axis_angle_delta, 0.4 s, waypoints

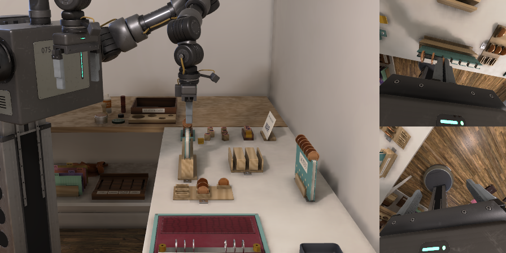R 352 -160 342, 0 0 -100, 0 -100 0, 110. L 436 238 158, 0 0 -100, 52 -85 0, 3. Camera 1223 -1036 570, -50 82 -28, 85 52 0

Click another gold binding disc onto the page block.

right position: 0.0 0.0 0.0
left position: 0.0 0.1 -1.6; rotation: -0.74 -0.66 0.10 0.1; gripper: 0.0
